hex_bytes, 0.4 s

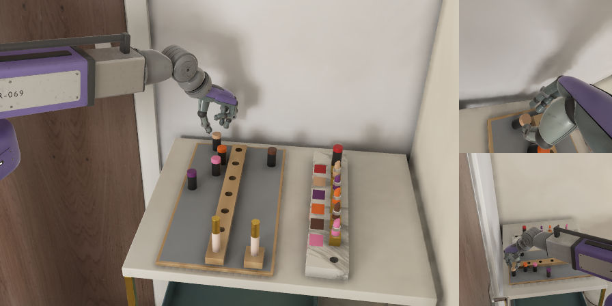R -31 720 1217, 0 100 0, 80 0 61, 30, tips 15 25 122, 24 70 123, 6 70 123, -8 31 78, -18 32 70. Base. Camera 1619, 0 55 83, 100 0 0

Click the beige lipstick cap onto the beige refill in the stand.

8027F9866800800800B6D7FE8328008007DD8018007D37FD800800800800800800800800800
